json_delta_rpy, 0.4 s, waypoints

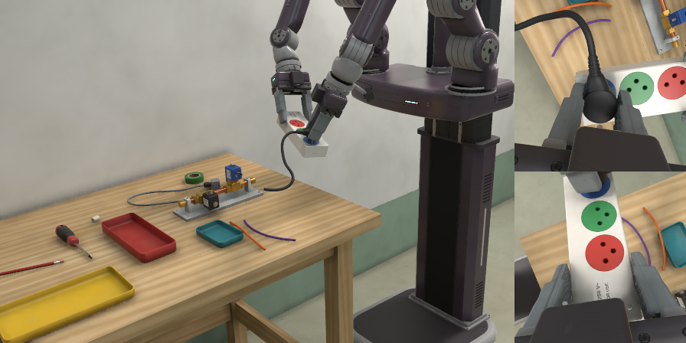R 459 -54 274, 25 48 -84, 96 -22 16, 64. L 493 60 271, 25 -41 -88, -54 -81 22, 34. Base. Camera 1377 1135 699, -51 -78 -35, -82 57 -7

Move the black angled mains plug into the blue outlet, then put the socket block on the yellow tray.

{"right": {"position": {"x": -0.6, "y": 0.2, "z": 2.6}, "rotation": {"roll": 0.8, "pitch": -0.2, "yaw": 0.3}, "grip": 0.57}, "left": {"position": {"x": -0.4, "y": -1.0, "z": -3.1}, "rotation": {"roll": -0.3, "pitch": -0.1, "yaw": 0.0}, "grip": 0.00}}
